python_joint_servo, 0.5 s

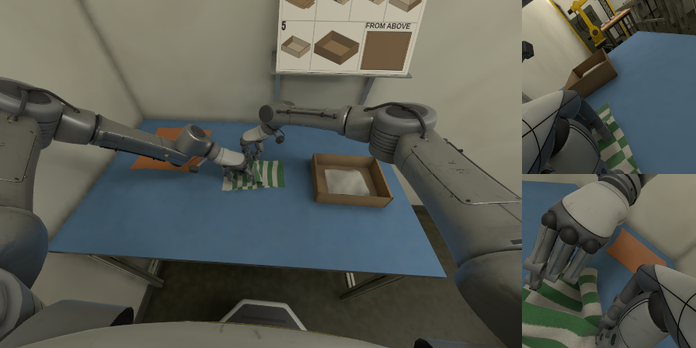R joints 80 21 -84 67 112 -44 -42, 687 95 847, 0 2 -100, -1 100 2, 0, tips 16 37 134, 21 50 134, 5 48 134, -11 52 131. L joints 78 57 -114 96 -11 21 77, 574 122 837, 1 -15 -99, -10 98 -15, 25, tips 14 -22 134, 16 -79 135, 7 -47 80, -11 -44 71. Torso joints 719. Base. Head 5 50. Camera 134 9 1413, 64 5 -77, 9 -100 0
right.servo_j([1.399, 0.374, -1.469, 1.176, 1.958, -0.769, -0.739])
right.gripper.move(0.000)
right.move_thumb(0.016, 0.037, 0.134)
right.move_index(0.021, 0.050, 0.134)
right.move_middle(0.005, 0.048, 0.134)
right.move_ring(-0.011, 0.052, 0.131)
left.servo_j([1.358, 1.001, -1.995, 1.671, -0.194, 0.369, 1.341])
left.gripper.move(0.025)
left.move_thumb(0.014, -0.022, 0.134)
left.move_index(0.016, -0.079, 0.135)
left.move_middle(0.007, -0.047, 0.080)
left.move_ring(-0.011, -0.044, 0.071)
torso.move(0.719)
base.move(0.000, 0.000, 0.000)
head.move(0.086, 0.871)

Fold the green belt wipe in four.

right.servo_j([1.398, 0.374, -1.468, 1.175, 1.958, -0.770, -0.740])
right.move_thumb(0.018, 0.058, 0.126)
right.move_index(0.021, 0.039, 0.130)
right.move_middle(0.005, 0.044, 0.132)
left.servo_j([1.308, 1.012, -1.961, 1.654, -0.186, 0.383, 1.300])
left.move_middle(0.006, -0.047, 0.080)
